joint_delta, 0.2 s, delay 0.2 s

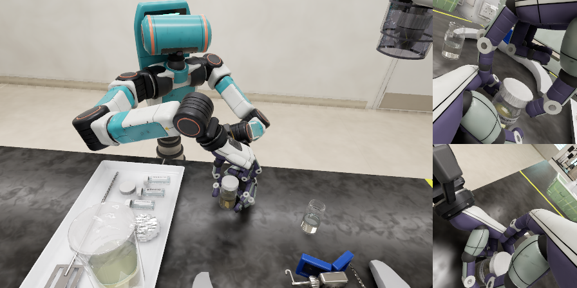R joints 108 45 -72 73 103 -79 -24, 659 -208 88, 0 -1 -100, 58 81 -1, 55, tips 17 9 122, 24 75 122, 7 81 121, -8 30 71, -17 31 65. L joints 74 2 -56 84 26 -51 103, 668 -238 35, 14 -90 -41, -99 -16 1, 57, tips 15 -12 122, 23 -86 122, 6 -80 123, -9 -29 73, -19 -30 64. Torso joints 224. Camera 996 -593 557, -59 55 -58, 66 75 4

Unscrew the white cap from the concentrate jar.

R500497500499500504502519t499500500i498524498m497514500r499502506l500502505 L501495497501492496503510t500502500i501490498m500495500r500498505l501498506
